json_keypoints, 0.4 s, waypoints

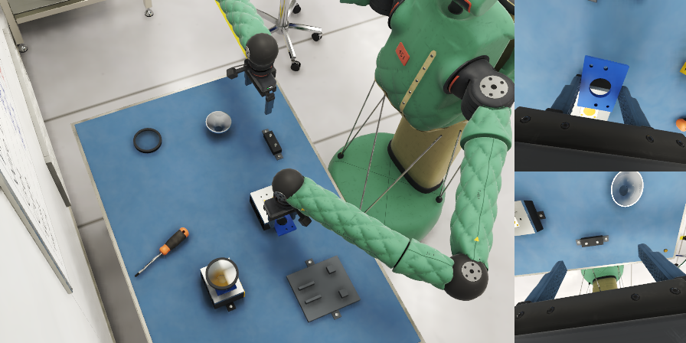R 630 -121 248, 0 0 -100, 0 -100 0, 110. L 727 209 101, 0 0 -100, 100 -9 0, 57. Base. Camera 1254 829 1766, -28 -41 -87, -87 49 5
{"right": {"points": [630.5, -120.7, 367.9, 630.3, -56.0, 247.8, 630.2, -186.0, 248.1]}, "left": {"points": [727.4, 208.4, 221.5, 765.8, 205.0, 101.4, 688.8, 212.2, 101.5]}, "base": [0.0, 0.0, 0.000]}

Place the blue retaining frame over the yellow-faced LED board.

{"right": {"points": [630.6, -122.0, 367.7, 630.4, -57.3, 247.5, 630.3, -187.3, 247.8]}, "left": {"points": [716.3, 127.4, 211.3, 751.3, 124.0, 91.3, 681.0, 130.7, 91.3]}}
